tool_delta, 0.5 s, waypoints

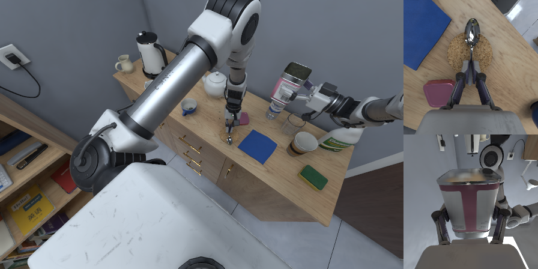R 303 366 417, -77 1 64, -64 0 -77, 73. L 139 647 403, -1 97 -26, -100 0 3, 6. Camera 673, 0 87 50, 100 0 0

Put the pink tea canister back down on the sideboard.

R499500500500500500487 L500500501500500500524
